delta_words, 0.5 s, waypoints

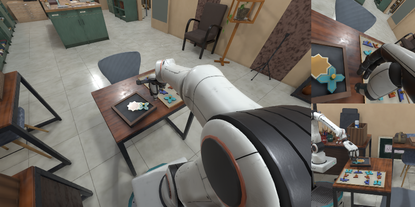R -6 518 558, -1 100 2, -19 -2 98, 20, tips 21 46 177, 34 87 178, 9 87 178, -14 57 94, -30 56 85. Base. Camera 612, 0 73 69, 100 0 0

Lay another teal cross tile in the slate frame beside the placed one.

R right 99 down 15 away 47 tipnear 1 ccw 8 tipright 1t500499500i500500500m500500500l500500500 B500500500
